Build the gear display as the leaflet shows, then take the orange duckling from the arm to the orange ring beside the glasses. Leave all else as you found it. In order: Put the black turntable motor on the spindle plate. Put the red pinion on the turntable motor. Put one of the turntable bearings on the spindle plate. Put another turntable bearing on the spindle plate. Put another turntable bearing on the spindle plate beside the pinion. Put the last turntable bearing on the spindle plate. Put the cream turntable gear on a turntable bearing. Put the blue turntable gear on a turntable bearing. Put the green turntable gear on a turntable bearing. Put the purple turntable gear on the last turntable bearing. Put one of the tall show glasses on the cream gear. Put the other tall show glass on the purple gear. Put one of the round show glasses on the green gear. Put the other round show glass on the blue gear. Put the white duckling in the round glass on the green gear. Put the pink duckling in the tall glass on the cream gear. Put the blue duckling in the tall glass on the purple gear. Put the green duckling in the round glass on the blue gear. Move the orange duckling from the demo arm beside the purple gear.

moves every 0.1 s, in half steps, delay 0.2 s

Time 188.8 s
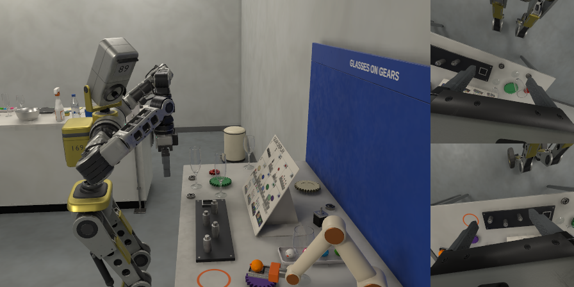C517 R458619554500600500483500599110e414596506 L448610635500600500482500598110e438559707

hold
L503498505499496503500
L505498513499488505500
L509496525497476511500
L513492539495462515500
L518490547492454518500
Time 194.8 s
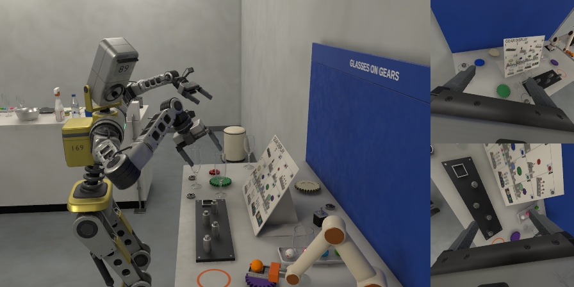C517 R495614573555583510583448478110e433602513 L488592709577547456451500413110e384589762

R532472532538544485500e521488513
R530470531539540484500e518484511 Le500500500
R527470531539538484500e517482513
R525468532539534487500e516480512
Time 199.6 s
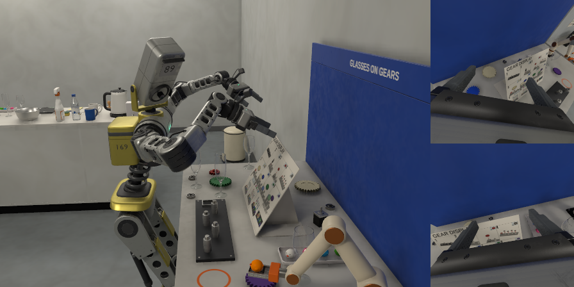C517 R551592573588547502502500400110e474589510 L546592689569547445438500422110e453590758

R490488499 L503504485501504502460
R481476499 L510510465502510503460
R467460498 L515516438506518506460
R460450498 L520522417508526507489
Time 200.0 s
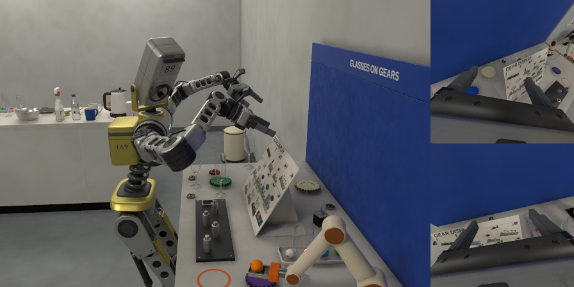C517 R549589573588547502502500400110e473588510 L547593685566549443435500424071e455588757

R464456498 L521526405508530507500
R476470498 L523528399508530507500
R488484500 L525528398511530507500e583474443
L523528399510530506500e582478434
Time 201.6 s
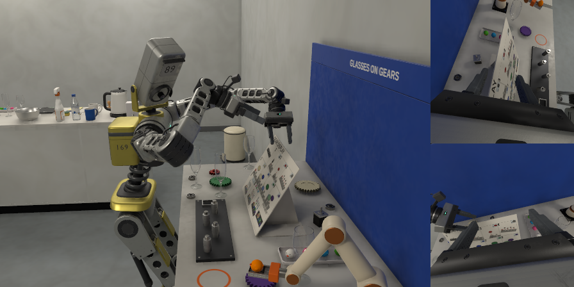C517 R541579573588547502502500400110e472585510 L566617611503574433400500495060e509586693

hold
L501500502
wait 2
L499508503
L499520503
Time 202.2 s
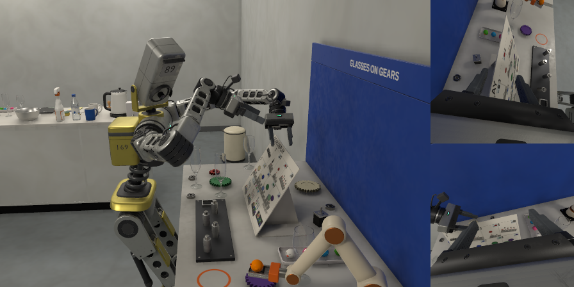C517 R541579573588547502502500400110e472585510 L566617610503574433400500495060e509586693

L499534505
L499542505
L493538504
L487526501499500498495
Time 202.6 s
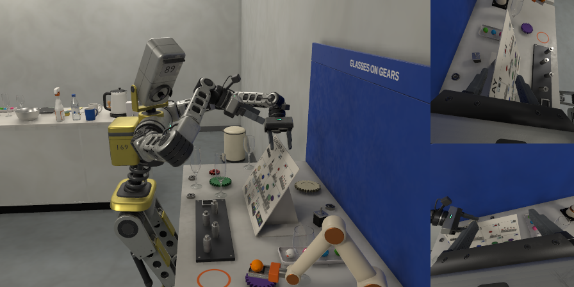C517 R541579573588547502502500400110e472585510 L565624611503574433400500495060e509589695

L477508500
L469496499500500500484
L462486499
L455480498
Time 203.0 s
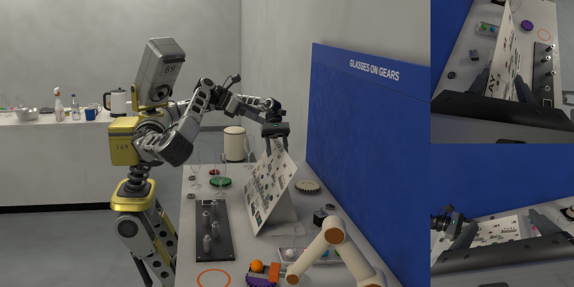C517 R541579573588547502502500400110e472585510 L561627611504574433400501495041e508589700

L451476498e489470525
L448478498500502500478
L448480498
L448484498
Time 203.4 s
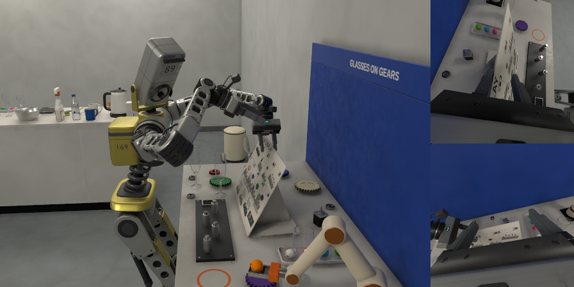C517 R541579573588547502502500400110e472585510 L550622611504574433400501495019e506584706

L451486498
L452490497501500502490
L455494498
L460498498
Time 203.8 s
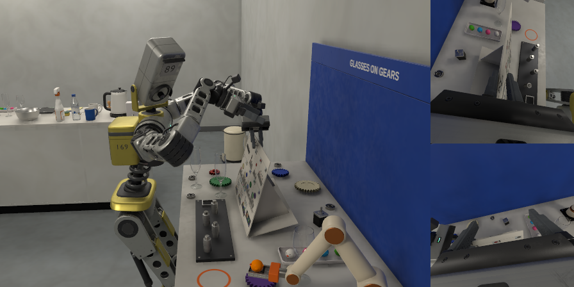C517 R541579573588547502502500400110e472585510 L539619610504574433400500495008e503579710

L471500498
L483498498
L493498500
hold
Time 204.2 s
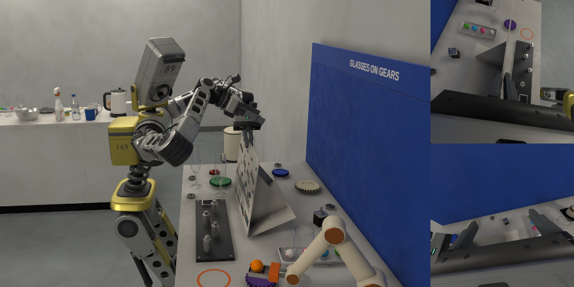C517 R541579573588547502502500400110e472585510 L533619610504574433400500495007e502577712

hold
L500500500500500500493
hold
hold
hold
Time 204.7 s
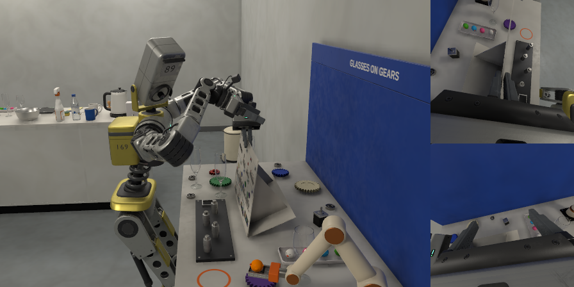C517 R541579573588547502502500400110e472585510 L532618610503574433400499495005e501577712

hold
hold
R510514501501498502460 L500492500
R520528502501498506460 L501482502
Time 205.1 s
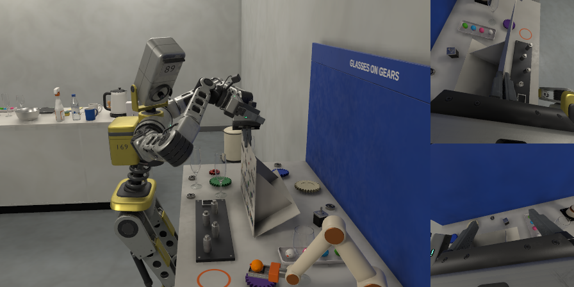C517 R541579573588547502502500400110e472585510 L532618610503574433400499495003e502577712

R533548504501496509474 L498466508498500497500
R543566507500492512500 L493458520498500497500
R551576508499490514500 L486464545e474484540
R552580507499490514500 L479474565499502498500e465492559
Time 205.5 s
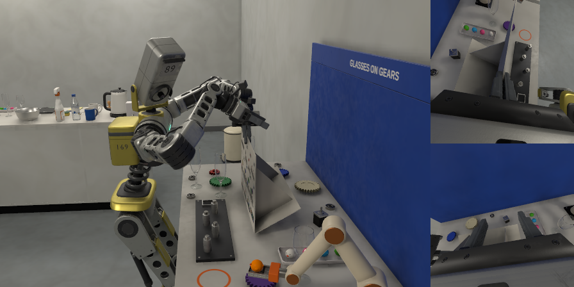C517 R548589574585553505506500400066e474588510 L531612612504574433400501495003e500575715

R552582507499490514500e518520508 L473486582
R552582507497490515500e522518510 L470490589
R552582507497490515500e527516515 L469492591500502500500
R553582509499490514500e528516516 L469492591
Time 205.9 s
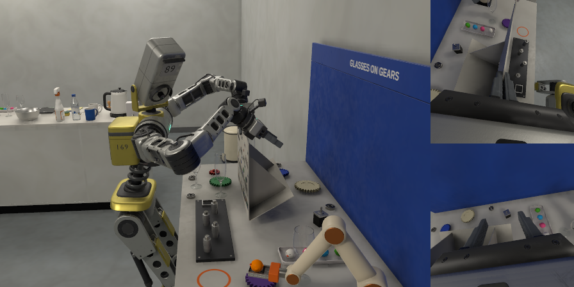C517 R559608575577563511514500401066e478593512 L526609629504574433400501496003e491575729

R554580506498492513500 L471494586
R553580504496492514500 L471494579500502500500
R552582507497490515500 L476494560
R552582507497490515500 L485498538
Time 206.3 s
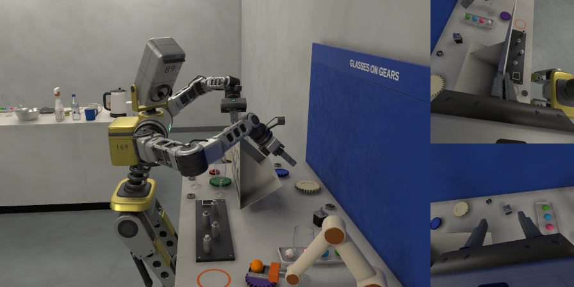C517 R571626577569571514520500402066e485597516 L519607648503574433400501497003e479580743

R553582504496490514500 L493500516
R554580506496490514500 L498498504
R552580507496492514500 L500498500
R552580507496492514500 L501498502499500498500
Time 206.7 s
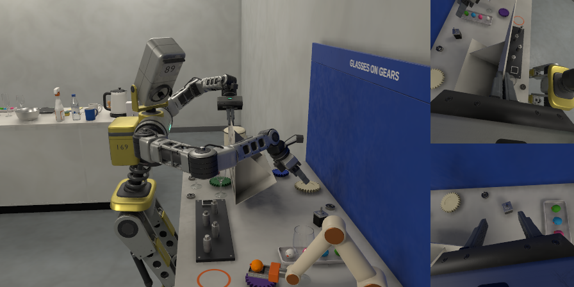C517 R583644578559579517528500404066e494603524 L517607652502574433400501497003e475582747

R551576505496490514500
R547568505495492512500
R534552503496494509500
R523534503499496505500
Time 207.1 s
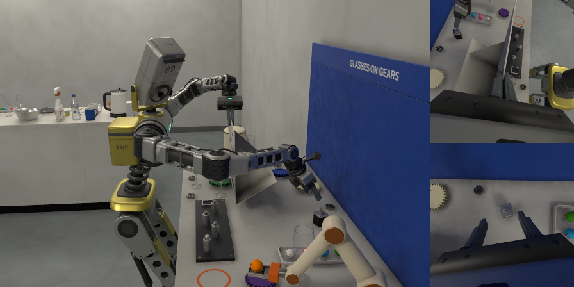C517 R594661579549585518534500406066e503609537 L517607653503574433400501497003e475583747

R510514501
hold
R500498500
hold
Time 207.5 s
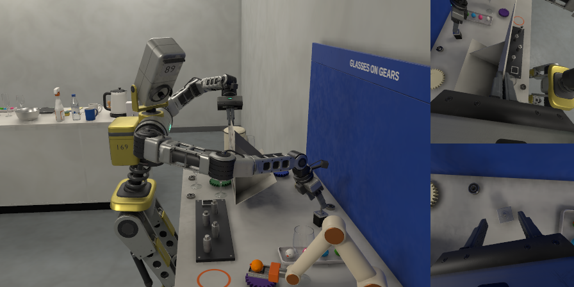C517 R597666579547587519536501407066e505611542 L517607653503574433400501497003e475583747

hold
R503506498498498501500
R510516497
R515532498500498500500
R516542500499498498500
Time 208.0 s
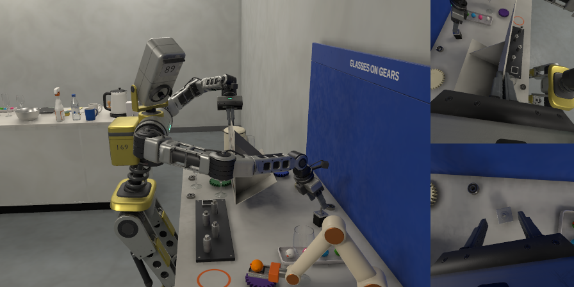C517 R598667579546587518536500407066e506612544 L517607653503574433400501497003e475583747

R514546501
R514542504
R509536504
R504528502500500500500
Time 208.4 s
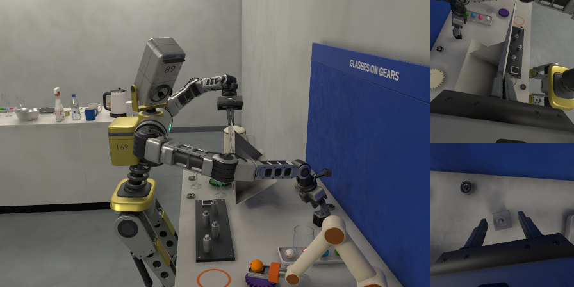C517 R602677579546587518537499407066e508617550 L517607653503574433400501497003e475583747

R502520499
R503510501
R500504500
hold
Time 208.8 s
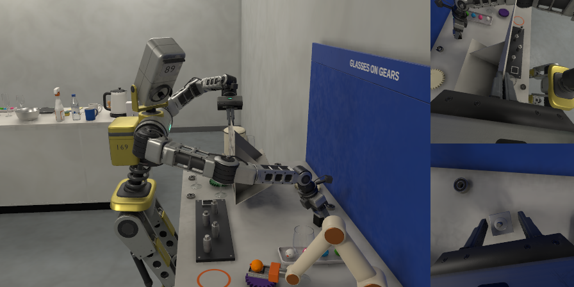C517 R603681580546587518537499407066e508619553 L517607653503574433400501497003e475583747

hold
R500500500500500500460
R500500500500500500460
R500500500500500500460
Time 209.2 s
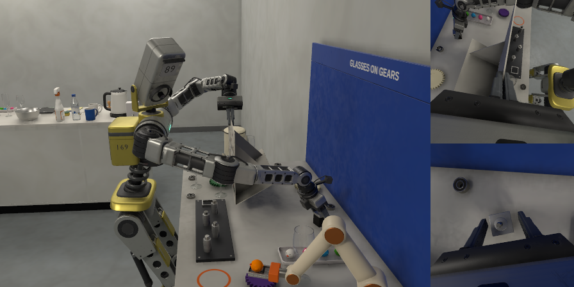C517 R602681580546587518537499407066e508619553 L517607653503574433400501497003e475583747

R500500500500500500461
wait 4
R499490498
R495480496
R482464485
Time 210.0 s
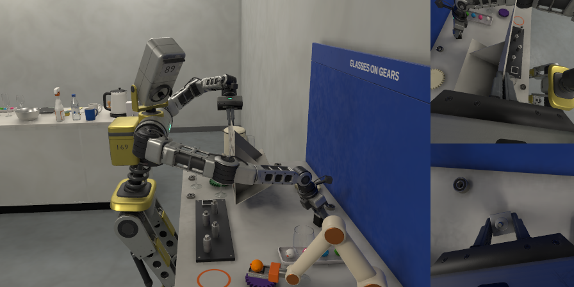C517 R602681580546587518537499407040e508619552 L517607653503574433400501497003e475583747

R466458473502498499500
R449460455
R435466443e451474406 L501498497
R428470435e440474408 L505498485
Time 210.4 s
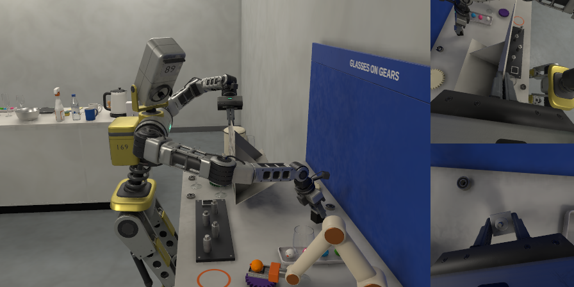C517 R595674574547586519538500408040e503615539 L517607653503574433400501497003e475583747

R426472434e436476417 L512498468500500500500
R426474434 L523500443
R426472434 L529502421500498500500
R426474434 L531504409e560472431
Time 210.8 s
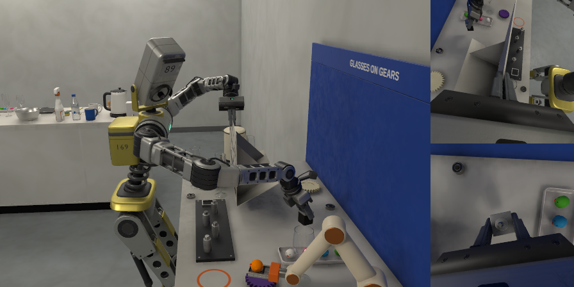C517 R580668560547586519538500408040e489610520 L520607646502574433400501497003e480580742

R426474434 L532504403500498500500e557472423
R426472434 L531504401e553476419
R426472434 L530508404499498498500
R426472434 L527510418499498498500
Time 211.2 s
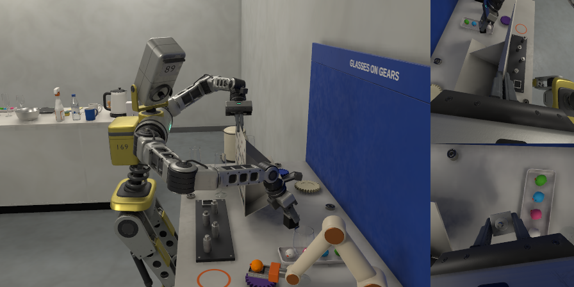C517 R563663545546586519538500408040e471607508 L527608624502574433400500496003e493575725

R426474434 L522514437
R428474438 L513518463
R433476444 L504524484
R450480457 L501526497500498500500
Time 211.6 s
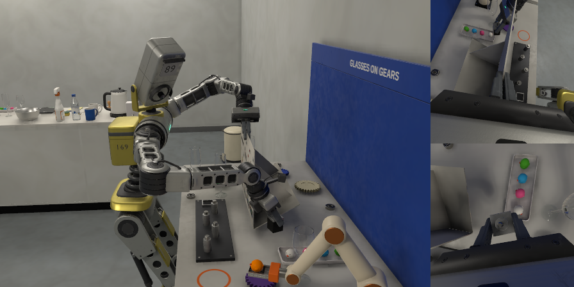C517 R547658531546586519538500408040e452604501 L532612610503574433400500496003e500575713

R468486472 L500524500
R486492487 L501518502
R495496496 L500514500500500500514
L500506500500500500506
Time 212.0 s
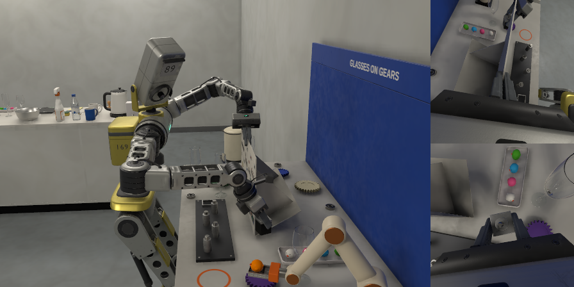C517 R539655524546587519538500408040e443602500 L532617609503574433400500495003e501577712

L499504503502500499497
L508502502
L517502502500500500500
L531504501
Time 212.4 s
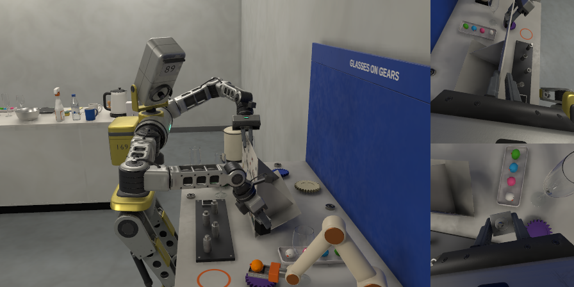C517 R539655524546587519538500408040e443602500 L533618610504575433400501495014e501577712

L543504503
L550508503
L552510502500500500518
L552514502
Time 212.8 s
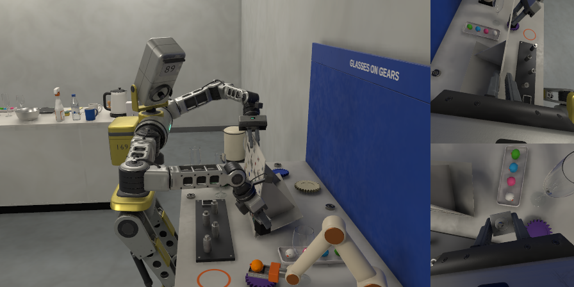C517 R539655524546587519538500408040e443602500 L542620610504574433400500495014e504581709

L549516502500500500519
L548518503
L543518503
L539518503
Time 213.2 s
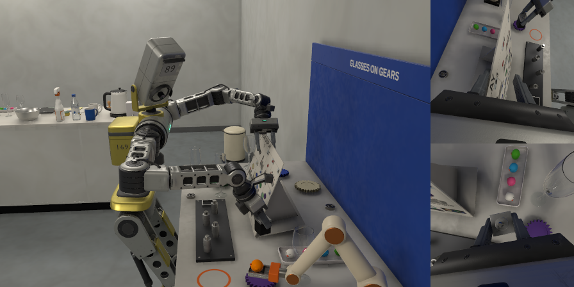C517 R539655524546587519538500408040e443602500 L553623611503575433400500495050e507586704

L535516501500500500510
L528514500
L523510500
L519508501
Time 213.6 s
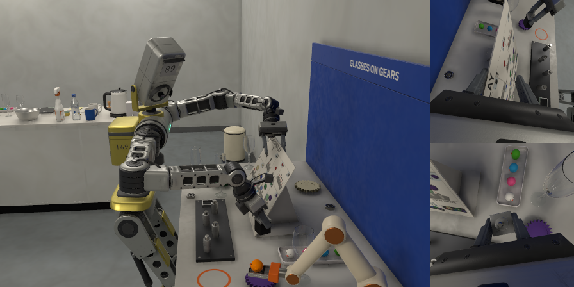C517 R539655524546587519538500408040e443602500 L561627611503575433400499495060e509590699

L517508502
L513506502
L509504499
hold
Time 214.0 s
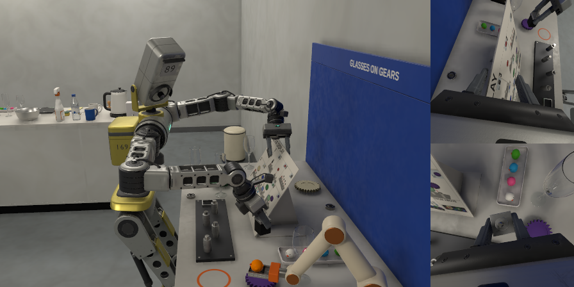C517 R539655524546587519538500408040e443602500 L565628611503575433400499495060e510591696

L501500502
hold
hold
hold
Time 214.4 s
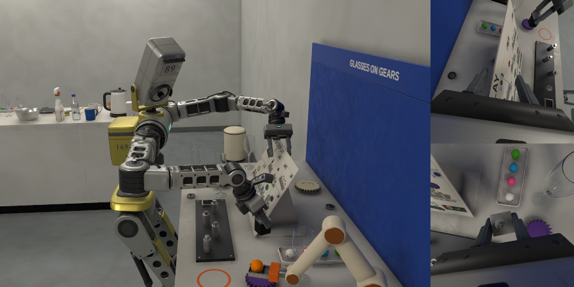C517 R539655524546587519538500408040e443602500 L565629611503575433400500495060e510592696

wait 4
L498490501
L498482501
L498468501499500498500e497478499
L500458500
L500452500
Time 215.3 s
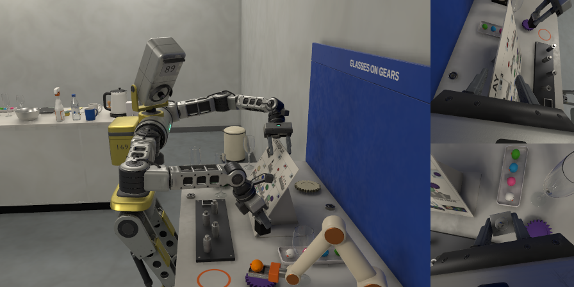C517 R539655524546587519538500408040e443602500 L565626611503574433400500495060e509589696

L500454500
L498462501
L498474501
L499486498
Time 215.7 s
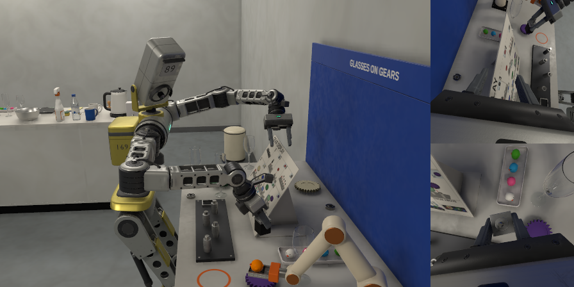C517 R539655524546587519538500408040e443602500 L565616612504574433400501495060e508584695

hold
L500500500
hold
B498500500
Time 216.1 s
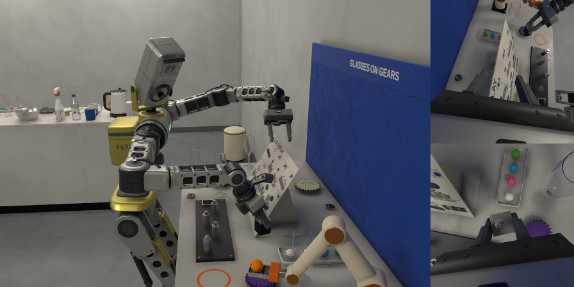C517 R539655524546587519538500408040e443602500 L565613611504574433400500495060e508584694

B490500500
B475500500
B461500500
B452500500
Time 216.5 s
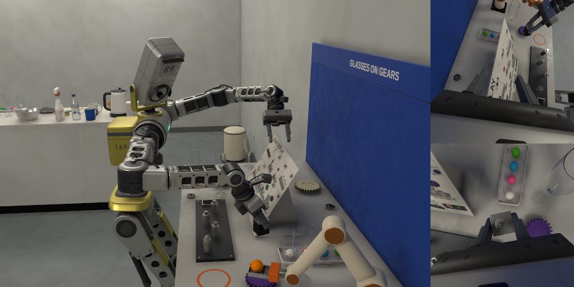C517 R535655524546587519538500408040e439602500 L561614611503574433400500495060e503584694

B452500499
B460500499
B475500500
hold
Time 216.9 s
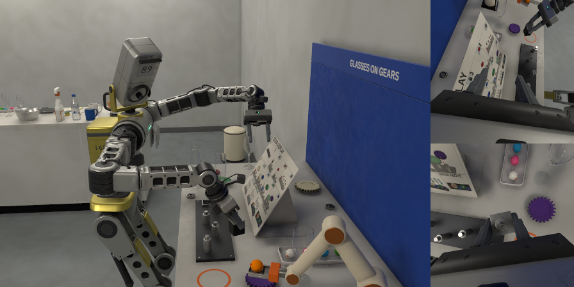C517 R514655523547586519538500407040e418602500 L539613610504574433400501495060e484584693

hold
hold
hold
hold
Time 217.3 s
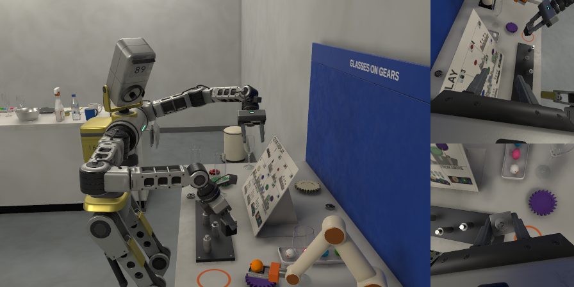C517 R513655524546587519538500408040e416602500 L539614611504574433400500495060e481584693

hold
hold
hold
R496498516500502500500 L491498512
R492500534 L482496529
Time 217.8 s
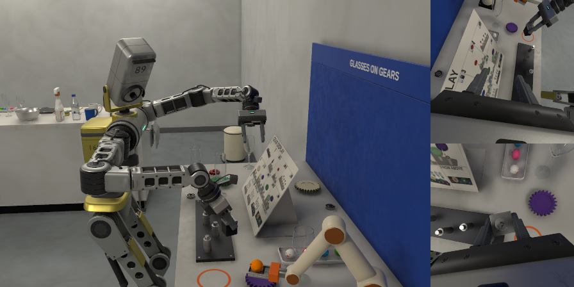C517 R512655523546587519538500408040e416602500 L538613611504574433400500495060e481584693

R486500561500504500500 L468492553
R482500582500508500500 L456490569
R480500594500510500500 L449488580
R479500600500510500500 L446488584
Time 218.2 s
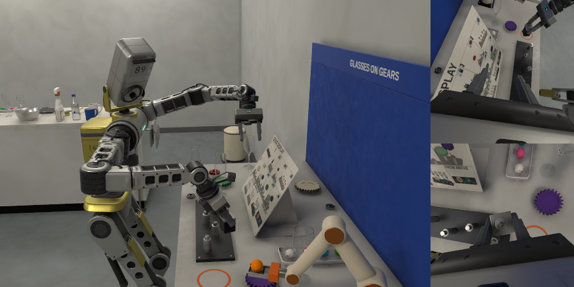C517 R510655533547587518535500406040e417602500 L533612619504574433400501495060e478582707

R479500600500508500500 L446488584
R479502600500508500500 L447486585
R479502600502510499500 L446488586e446496575
R477502601502510499500 L445488585
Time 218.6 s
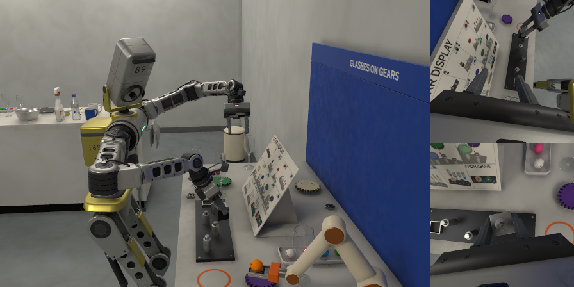C517 R506656555548587514529500404040e426604501 L521610637504574433400501495060e468582727

R477502601501510502500e592512532 L447488581
R479502600501510502500e602510545 L453490575
R479502600500510500500 L464492558
R473502598500510500500 L475494537
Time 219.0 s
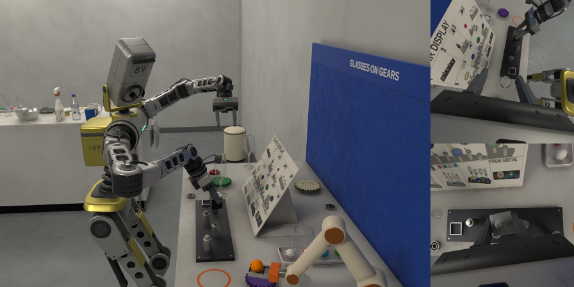C517 R501657577549587511522500402040e446607508 L510607655504574433400501495060e455583741

R467506595502510499500 L489498518
R461510594502510499500
R453520587501510502500e581526601 L500500500
R445528577501510502500
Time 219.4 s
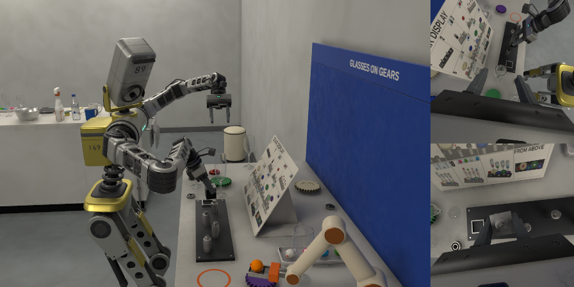C517 R495658599550586507514500401040e468613526 L505606662504574433400501495060e451585745

R443538565500508500500
R441542554500506500500e538522591
R454534536500506500500e531494570
R471522521e520486546
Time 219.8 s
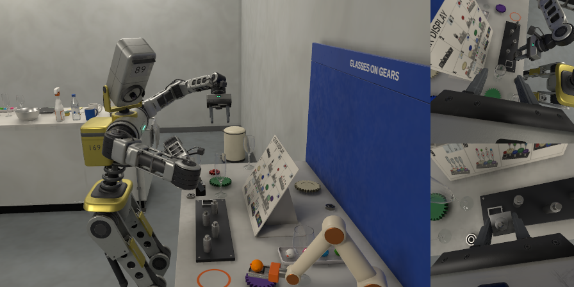C517 R483665615550587504507500400040e479620547 L505606662503574433400500495060e451585744

R484510509e509492520
Re503496505
hold
hold
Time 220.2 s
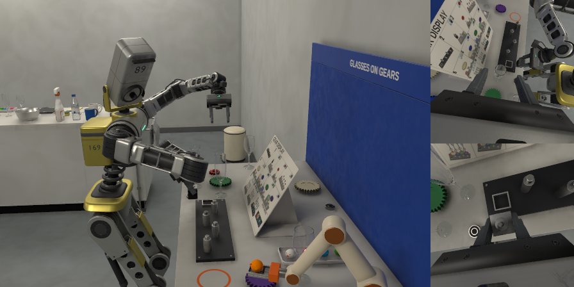C517 R477670619550587502505500400040e482618553 L505606662503574433400500495060e451585744

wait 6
L502500499
hold
hold
hold
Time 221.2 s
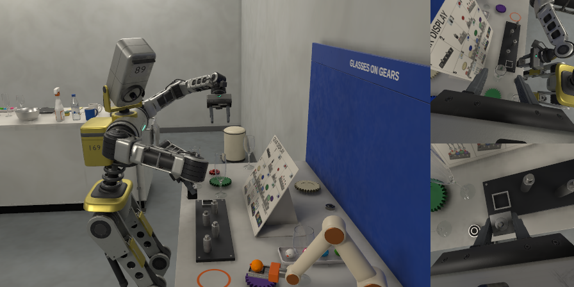C517 R477670619550587503505500400040e482618553 L506606661503574433400500495060e452585744

R503500501
R507500500
R509502499498500501500
R510502501
R510500501498500501500
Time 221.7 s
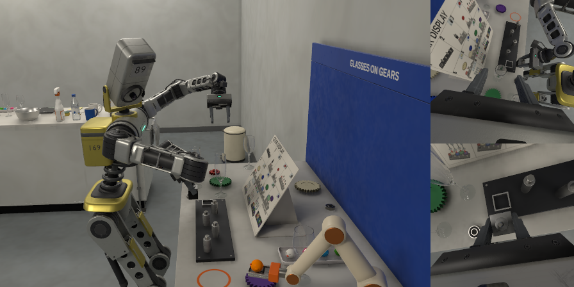C517 R478670619549587502505499400040e482618553 L506606661503574433400500495060e452585744

R512500500
R512500500498500501500
R509502499
R509502499498500501500
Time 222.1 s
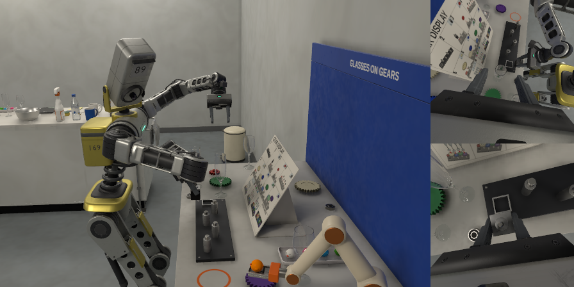C517 R481671619549587501505498400040e482617552 L506606661503574433400500495060e452585744

R509502499
R510500501498500501500
R510500501
R510502501499500503500
